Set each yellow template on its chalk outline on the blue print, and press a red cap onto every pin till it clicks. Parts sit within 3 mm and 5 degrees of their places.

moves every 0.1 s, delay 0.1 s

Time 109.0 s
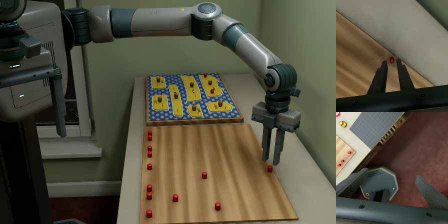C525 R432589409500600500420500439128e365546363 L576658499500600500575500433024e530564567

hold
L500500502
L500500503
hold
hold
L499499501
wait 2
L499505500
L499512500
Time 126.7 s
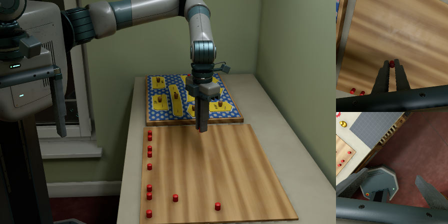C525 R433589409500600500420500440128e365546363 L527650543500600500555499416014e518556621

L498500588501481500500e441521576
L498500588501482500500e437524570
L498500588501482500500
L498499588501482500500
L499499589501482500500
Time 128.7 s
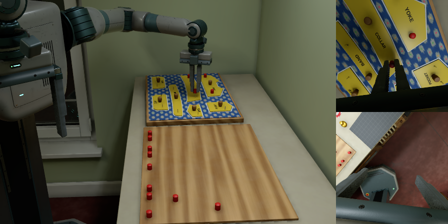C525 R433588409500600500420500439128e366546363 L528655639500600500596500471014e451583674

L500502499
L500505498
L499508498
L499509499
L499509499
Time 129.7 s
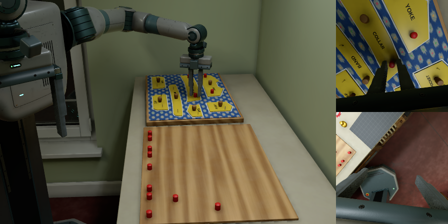C525 R433588409500600500420500439128e366546363 L529660639500600500596500471024e452583674

hold
L499498500
L499493499
L499487499e499503500
L499487499
L499490500
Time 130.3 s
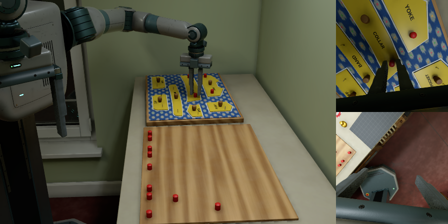C525 R433589409500600500420500440128e366546363 L529658639500600500596500471022e452583674

hold
L499497500
hold
L499498500500500500478
hold
hold
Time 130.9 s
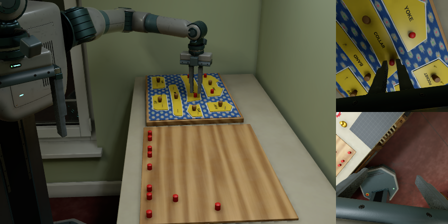C525 R433588409500600500420500440128e366546363 L529656639500600500596500471012e451584674

hold
L499500499
L499503499
L498507500
L498510500
L498512500
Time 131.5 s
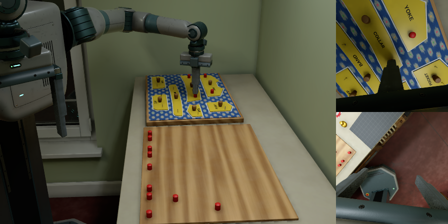C525 R433588409500600500420500439128e366546363 L529657639500600500596500471000e452583674

L498515500
L499516500
L499517501
hold
hold
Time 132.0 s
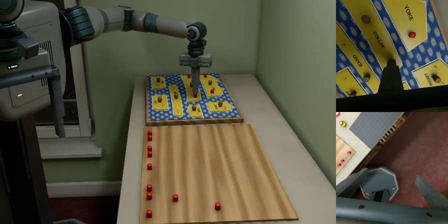C525 R432589408500600500420500439128e366546363 L529658638501600501596499471000e452583674

hold
L498508501
L498499500499500501524
L498491494499501501500e499503500
L497484485500503500500e503501499
L495478467500506499500
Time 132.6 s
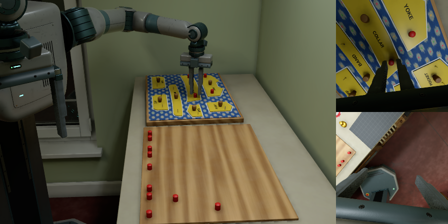C525 R433589409500600500420500440128e366547363 L529657638500600500595501470024e452583674

L493481449500510499500
L491488430500513500500
L489493418500516500500e544482487
L485497411499517501500e551480483
L481498409499518501500e557479477
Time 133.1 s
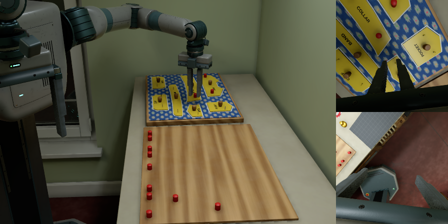C525 R433588409500600500420500440128e366546363 L526652615501600501590500456024e460579672

L478499408499518501500
L476499408499518500500
L474499409499518500500
L472499409499518500500
L470499409499518501500
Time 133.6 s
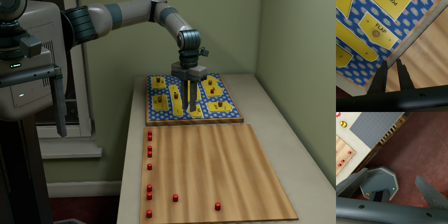C525 R433588409500600500420500439128e366546363 L517651580501600501577500436024e485569660

L468500409499518501500
L465500410499518501500
L463500410498518500500
L461500411498518500500e560487397
L460500412498518500500
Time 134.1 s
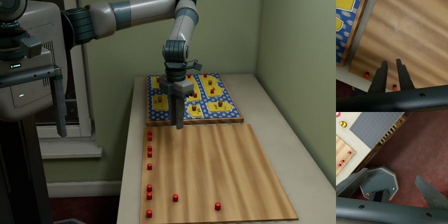C525 R433589409500600500420500439128e366546363 L504652545501600501559500419024e513560629

L459501415499518501500
L459503419499518501500e531497390
L462506428499517501500
L467509440499515500500
L475513458499511500500
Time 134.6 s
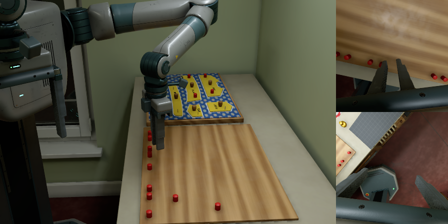C525 R433589408500600500420500440128e365546363 L489653514500600501538501408024e529558587

L484515474
L492512487
L496507495
hold
hold
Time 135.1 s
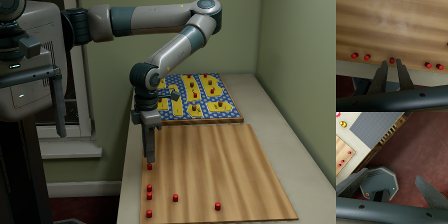C525 R432589409500600500420500439128e365546363 L484657505500600500531500405024e530561570

hold
L500507501
L500513501
L500518502500501500500
L500517502
L500514501
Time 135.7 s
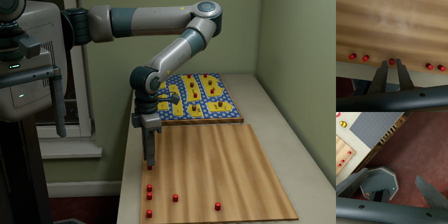C525 R432589409500600500420500440128e365546363 L484661505500600500531500405024e530564570

L499510501
hold
L499502501500500500476
hold
hold
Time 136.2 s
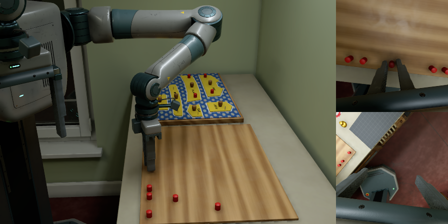C525 R432589409500600500420500440128e365546363 L484665505500600500530500405023e530567569

hold
L500498501
L500491501
L500482502
L504472507499499500500e499477514
L509467515500498500500
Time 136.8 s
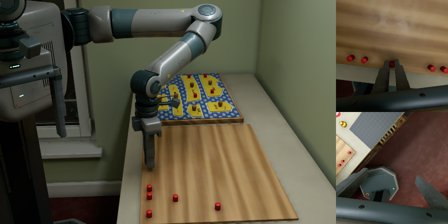C525 R432589408500600500420500440128e365546363 L484662506500600500531500405014e530566570

L520468531500496500500
L530474547500494500500
L538482563500491500500
L540489574500489500500e475495603
L539495580500488500500e465502604
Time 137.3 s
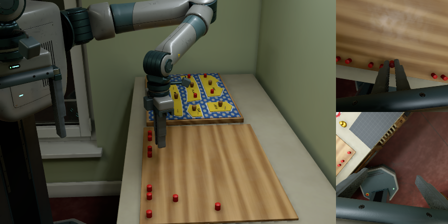C525 R432589408500600500420500439128e365546363 L494651520500600499537499407014e528558590

L537498583501487500500e457506604
L533499585501486500500e449510598
L530499587501486500500
L525499588501486500500
L522500590501486500500
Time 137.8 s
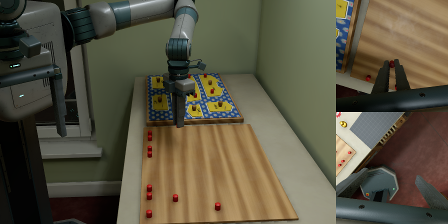C525 R433588409500600500420500440128e365546363 L509651552499600499553499415014e512560631

L518500591501486499500
L514500591501486499500
L510499592501486499500
L506499592501486500500e418531546
L503499593502486500500e421531537
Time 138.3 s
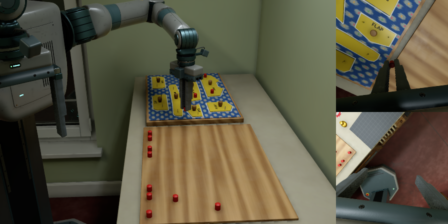C525 R433588409500600500420500440128e365546363 L516651587500600498568499427014e482570661

L499500592502486500500e423529530
L494500592502486500500e426526523
L490499592501486500500e429522517
L486499592501486500500e431519513
L483499592501486500500e436515509
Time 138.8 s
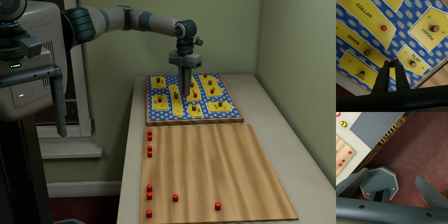C525 R433588409500600500420500440128e366546363 L516651622500600498581499441014e451582674

L479499591502486500500e442513505
L476498590502486500500
L472498589502486500500
L468498587502486500500e452502500
L463498586502486500500e454502498
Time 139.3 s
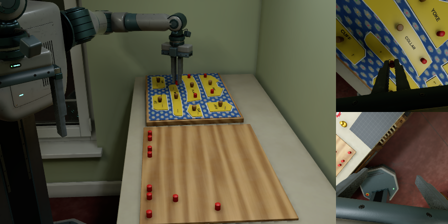C525 R433588409500600500420500440128e366546363 L508651657500600499590500457014e427587677

L461498584501486500500e458502497
L458499580501487500500e462500496
L457500575501488500500e466499496
L459502564502490500500e471499496
L464505553502492500500
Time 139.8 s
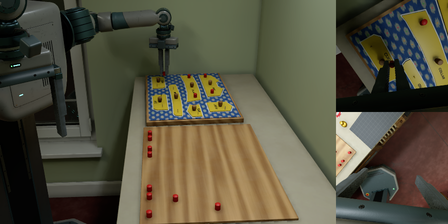C525 R433588409500600500420500440128e366546363 L493651689500600498596500473014e411588676

L474508537
L482511524
L490509513
hold
hold
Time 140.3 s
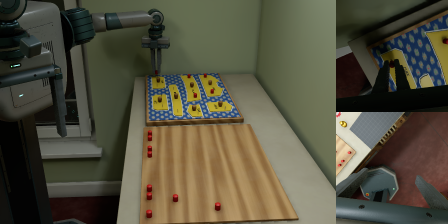C525 R433588409500600500420500440128e366547363 L485655701500600500598500479014e404588675

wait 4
L499498499
hold
hold
L499499499
hold
hold
L498502500
L498506499
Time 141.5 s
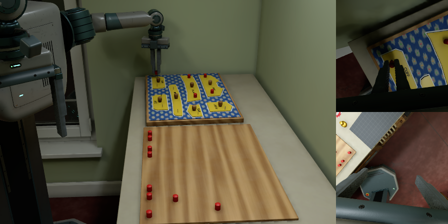C525 R433588409500600500420500439128e366547363 L485655701500600500598500479014e404588675

L498509500
L498510500
L499510500
L499509500
L499506500
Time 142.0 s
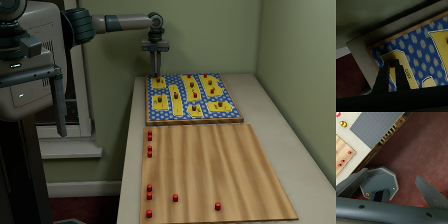C525 R433588409500600500420500439128e366547363 L484659701500600500598500479014e404589675

L499503500500500500510
L499501499500500500508
hold
hold
L499497500
L499491500
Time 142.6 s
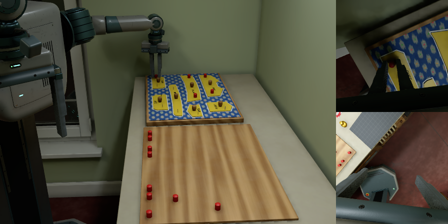C525 R433588409500600500420500440128e366547363 L484660701500600500598500479022e404590675

L499486500
L499486500
L499489500
hold
hold
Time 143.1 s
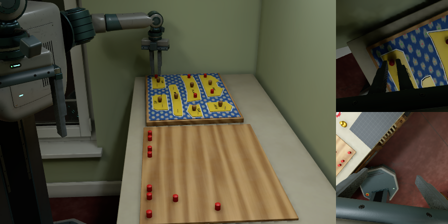C525 R433588409500600500420500440128e366547363 L484657701500600500598500479022e404588675

hold
L499499500500500499478
hold
hold
hold
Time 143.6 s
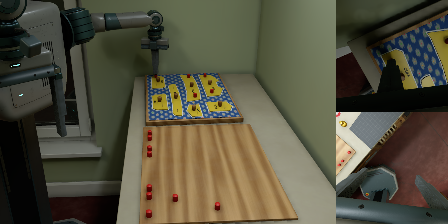C525 R433588409500600500420500440128e366547363 L484656701500600500598500479000e403588675

hold
L499503500e501505499
L499507499e502507499
L499511500
L499513500
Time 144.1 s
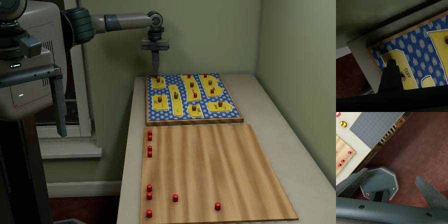C525 R433588409500600500420500439128e366546363 L484657701501600500598500479000e403589675

L499515500
L499516500
L498516500
hold
hold
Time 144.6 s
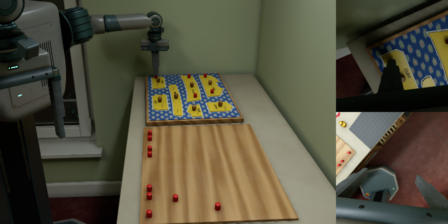C525 R432589408500600500420500439128e366546363 L484658701501600501598499479000e404590675

L498508500
L499499499498500501524
L500491494
L503484487499501501500
L508479471500502500500e501495501
L513482454500504500500e504499501
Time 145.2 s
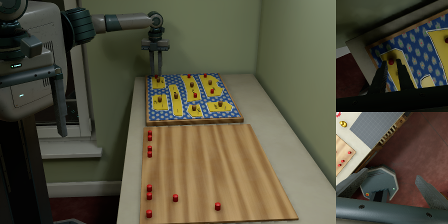C525 R433588409500600500420500440128e366547363 L485657700500600500598500478024e403589675

L518489436500507500500e508502501
L522494424500509500500e514503502
L523497416499510500500e520502503
L522498412499511500500e525502504
L521499410499512500500e533503504
